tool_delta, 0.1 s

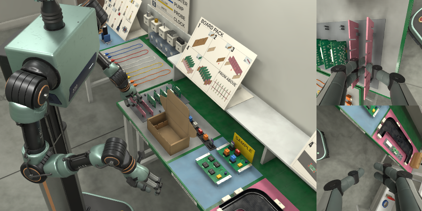R -24 1050 733, 49 87 2, 83 -46 -31, 20, tips 0 -19 145, 12 18 146, -12 18 146. L -126 1293 1454, 32 93 19, -79 37 -48, 0, tips 0 1 142, 12 -13 148, -12 -13 148. Base. Camera 1341, 0 67 75, 100 0 0

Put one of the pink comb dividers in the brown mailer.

R500500500500500500501t500500500i500500500m500500500 L511489477t500490495i500509497m500509496 B500500500
